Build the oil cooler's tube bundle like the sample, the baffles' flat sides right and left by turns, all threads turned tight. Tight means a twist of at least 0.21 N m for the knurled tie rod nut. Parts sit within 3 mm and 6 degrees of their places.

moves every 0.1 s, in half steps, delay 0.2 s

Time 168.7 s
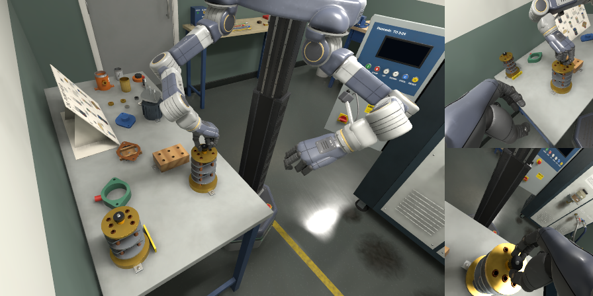C541 R496648421500600500587500549019t514529624i524563626m506563625r490540562l479539556e455600478 L563615373491594533597500525028t515475625i524432626m506431626r490460566l478461560e643591414

R499500503499600498500t504515496i499492498m500493497r500501497l500501498e490550590
R499500503498600501500t504516495i499491497m499492496l500501498
R500500504498602501500
R500500504500602500500i498490497r499501499l500501499
R500500504500600500500m500493497l500501499
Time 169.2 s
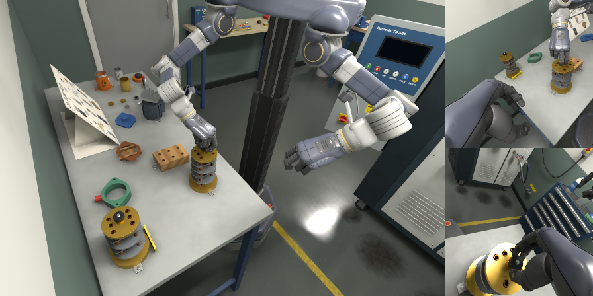C541 R496648421500600500595500469019t514529624i524564626m506563625r490540558l479540553e450613500 L563615373491594533597500525028t515475625i524432626m506431626r490460566l478461560e643591414

R502500504500600500500
R502500504500600500500r500502499
R501500502500600500500
R501500502501600502500
R501500502501600502500e547516456
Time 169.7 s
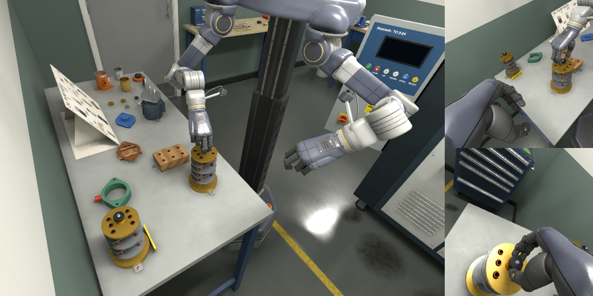C541 R496648421501600500521500402019t514529624i524563625m506562624r490542556l478541551e462626513 L563615373491594533597500525028t515475625i524432626m506431626r490460566l478461560e643591414

R501500502501600502500
R501500502501600502500e530494422
R501500502499576503500
R501498502499536503500
R501498502501508502500t505517495m500494498
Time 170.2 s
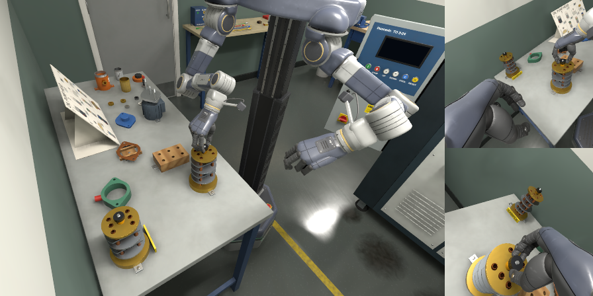C541 R496648421501600500441501419019t514529624i524563625m506562624r490543556l478541551e474630501 L563615373492594533597500525028t515475625i524432626m506431626r490460566l478461560e643591414

hold
Ri499492498
R501500502501502502500t502508498i499496499m500497499
R501500502501506502500t499500500i499500500m500500499
R501500502502502499500t499498500i500501500m500502500
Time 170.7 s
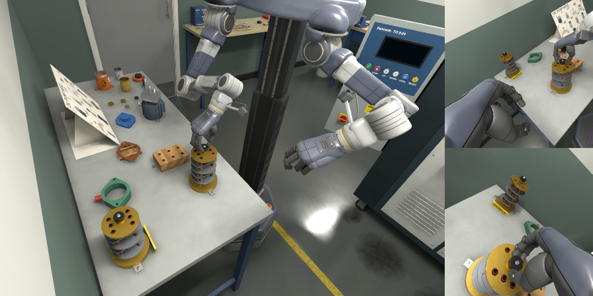C541 R496648421500600499422500437019t514528624i524563625m506562625r490543556l478541551e476630497 L563615373492594533597500524028t515475625i524432626m506431626r490460566l478461560e643591414

R501500502502494499500t500497500i500503500m500503500
R499500503500468500500t501497500i500504500m500504500
R500500504500430500500t501495500i500506500m500506500r500499502l500499501e477508556
R498500505500406500500t501497500i500505500r500499504l500499503
R498498505500400500500t501499500m500503500r500497505e462496562
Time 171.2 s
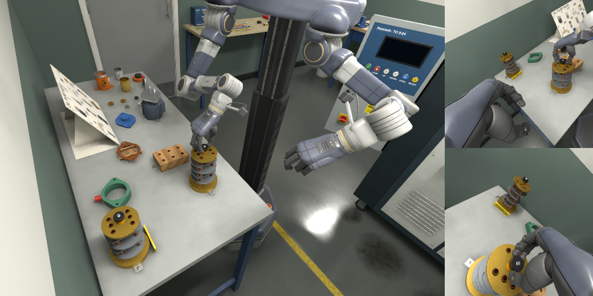C541 R496648421500600500428500431026t513525624i524566626m506566625r490543556l478541551e475630499 L563616373491594533597500525028t515475625i524432626m506431626r490460566l478461560e643591414

R500498504500400500500r500499506l501499506
R501500502500400500500
R501500502499400498500m500501501r500501503e433456509
R499500503499400498500r500500502l500500502
R497500504499400498500
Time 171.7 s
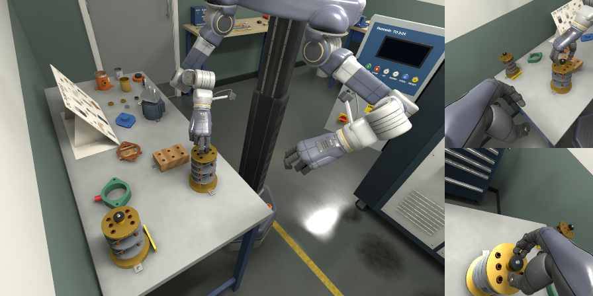C541 R496648421500600501511501401033t514522624i524571626m506571625r490540563l479540557e464628512 L563615373491594533597500525028t515475625i524432626m506431626r490460566l478461560e643591414

R499498503499400498500r500499501
R499498503500398500500
R501498502500398500500r500500501
R501498502499400498500
R501498502499400498500i500498500m500498500
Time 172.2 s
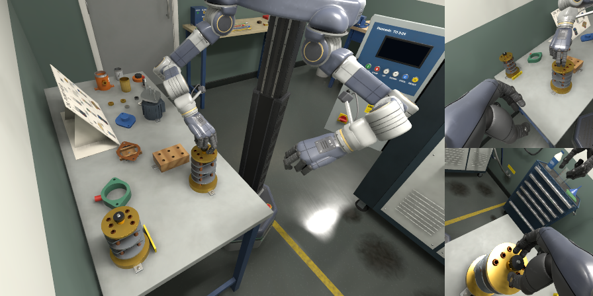C541 R496648422499600500587501451034t514522624i524571626m506572626r490540566l478540559e450613503 L563615373492594533597500525028t515475625i524432626m506431626r490460566l478461560e643591414

R501498502500400500500t501504501i500494500m500494500
R501498502500400500500e527444408
R499498503500424500500t500505500i500494500m500494500
R499498503500460500500t500506500i500494500m500494500
Rt500506500i500498500m500494500
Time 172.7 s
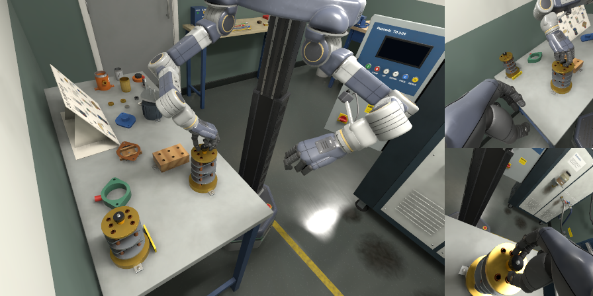C541 R496648421500600500591500542026t515525625i524566626m506567626r490540566l478540559e453600479 L563615373492594533597500524028t515475625i524432626m506431626r490460566l478461560e643591414

R498500505498504501500t500502499i500497499m500498499
R497500504498534501500t501509497i499494498m500497498r500500499
R497500504500572500500t501515496i499491498m500494497r500500497l500500497
R497500504500594500500t502515496m500493497l501500497e471542580
R498500505500600500500t503515496i498492498r500500497
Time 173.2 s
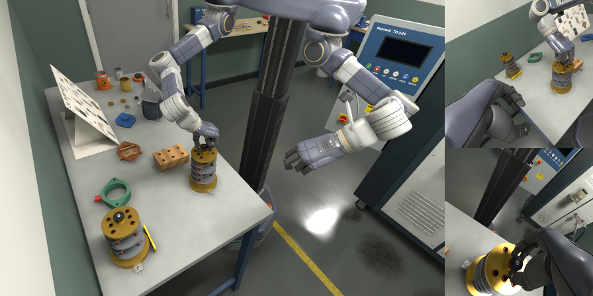C541 R497648421500600500587500548021t514527625i524563626m506563626r490540566l478540559e454599478 L563615373491594533597500525028t515475625i524432626m506431626r490460566l478461560e643591414

R500500504500600500500t504516495i498491497m500492496r500500497l501501498
R500500504500600500500t504518495i498490497m500491496r500500497l500500498e499546586
R500500504498602501500r500500497l500500498
R500500504498602501500t505518495r500500497l500500498
R500500504500600500500l500501498
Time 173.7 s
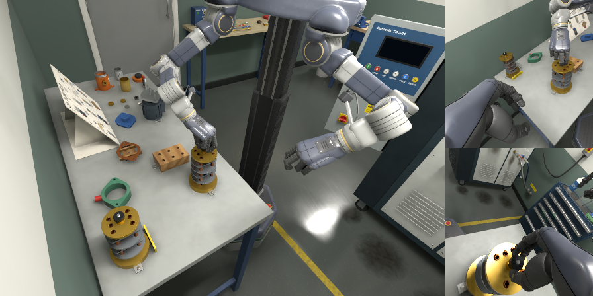C541 R496648421500600501592501460019t514529624i524563626m506562625r490540561l479540555e449612500 L563615373491594533597500525028t515475625i524432626m506431626r490460566l478461560e643591415

R500500504500600500500r500501498l500501498
R502500504498600501500
R502498504498602501500
R502498504500602500500r500501499l500501499e559536475
R504500503500602500500
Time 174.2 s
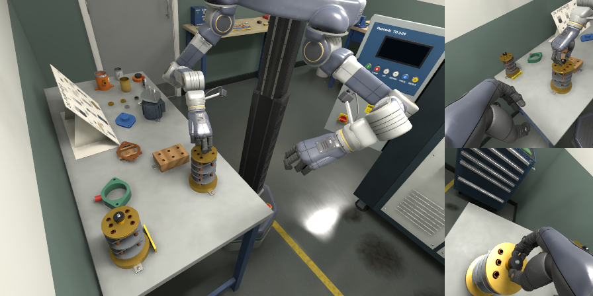C541 R496648421500600500522500402019t515529624i524563626m506562625r490541558l478541552e460625513 L563615373491594533597500525028t515475625i524432626m506431626r490460566l478461560e643591414

R504500503501602502500e541508434
R501498502501600502500t503517495m499493497r499501499
R503498501499576503500t502508498i499495499m500496499
R503498501499540503500t500499500i500501500m501500500r500499500
Rt501499500i500502500m500502500r501499501
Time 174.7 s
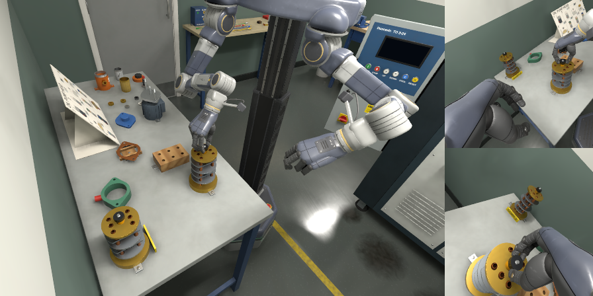C541 R496648422501600501433501426019t515528624i524563626m506562625r490542557l478542551e473630501 L563615373492594533597500524028t515475625i524432626m506431626r490460566l478461560e643591414

R501498502500498500500t501498500i500503500m500503500
R501500502500468500500t501497500i500504500m500504500e485502523
R500500504500430500500t501494500i500508500m500507500r500499502l500499502
R498500505500406500500t501497500i500506500e465504572
R500498504500400500500t500499500r499499505l501498505
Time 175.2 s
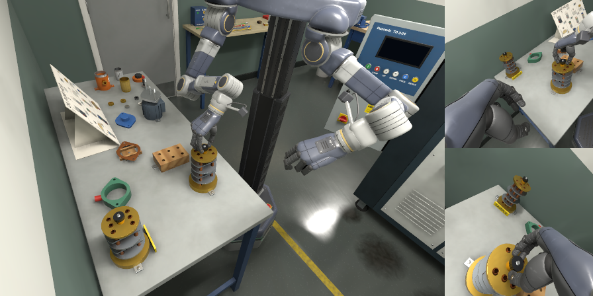C541 R496648421500600500428500431026t514525625i524566626m506566626r491541557l478542551e474629498 L563615373491594533597500525028t515475625i524432626m506431626r490460566l478461560e643591414

R499498503499400498500i500500499l500499504e449480546
R499498503499400498500l500500503
R499500503499400498500r500500502l500500502
R499500503499400498500r500500502
R498498501499400498500r500500502l500500501
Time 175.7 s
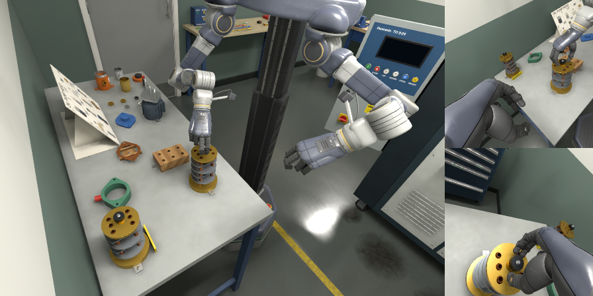C541 R496648421500600501511501401035t515522625i524571625m506571626r490540562l478540557e462626513 L563615373491594533597500525028t515475625i524432626m506431626r490460566l478461560e643591414

R498496501499400498500r500500502l500500501
R499498503500398500500
R501498502500398500500
R501498502499400498500
R501498502499400498500t500502500m500499500l501499501e508450411
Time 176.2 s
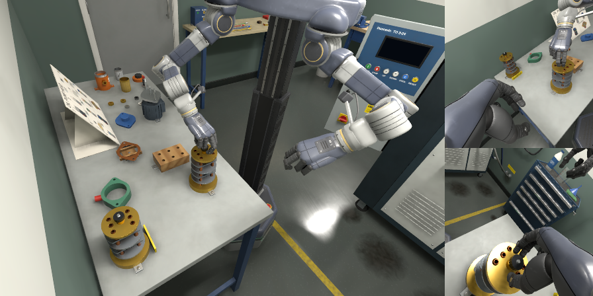C541 R496649422499600501587501451035t515522625i524571625m506571626r490540565l478540558e449612503 L563615373492594533597500525028t515475625i524432626m506431626r490460566l478461560e643591414

R501498502499400498500t500506500i500496500m500495500
R501498502500400500500m500495500
R502498504500424500500t500505500i500496500m500494500
R500498504500460500500t500505500i500496500m500494500e514476466
Rt500501500i500496501m500494500
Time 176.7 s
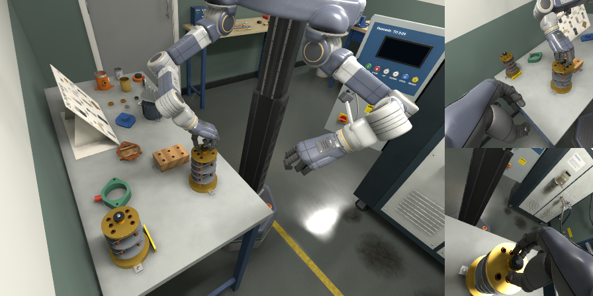C541 R496648421500600500591500542026t515526625i524568625m506567626r490540566l479539560e453600479 L563615373492594533597500525028t515475625i524432626m506431626r490460566l478461560e643591414

R498498505498504501500i500496500m500499499
R499500503498534501500i500494500m500500499
R499502503500570500500t500501499i500493499
R497500504500594500500t500508498i499497499m500495499e471542580
R496500502500600500500t501514496i498496498m500491497r500501498l500500498
